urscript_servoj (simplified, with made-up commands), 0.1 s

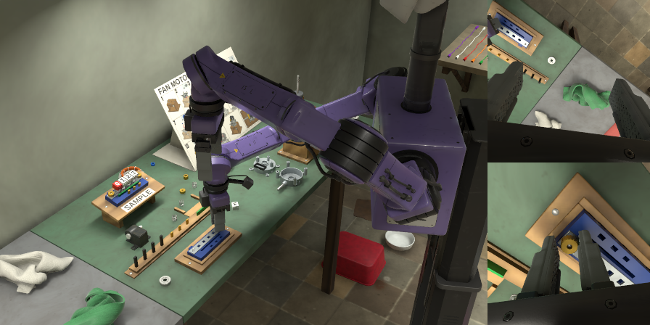R joints 58 9 114 74 14 119 168, 532 -5 867, 0 0 -100, -45 89 0, 24. L joints 151 38 48 89 -8 -117 74, 489 235 1239, 0 0 -100, 0 100 0, 94. Torso joints 783. Base. Camera 254 1236 1916, 13 -82 -55, -99 -15 -1
right: servoj([1.0130, 0.1643, 1.9946, 1.2876, 0.2508, 2.0771, 2.9351])
right: rq_move(191)
left: servoj([2.6320, 0.6688, 0.8367, 1.5565, -0.1345, -2.0338, 1.2940])
left: rq_move(0)
set_torso([0.783])
set_base([0.000, 0.000, 0.0000])

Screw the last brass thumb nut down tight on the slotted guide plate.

right: servoj([1.0195, 0.1657, 1.9939, 1.2905, 0.2533, 2.0840, 2.9318])
right: rq_move(170)
set_base([0.000, 0.000, 0.0002])
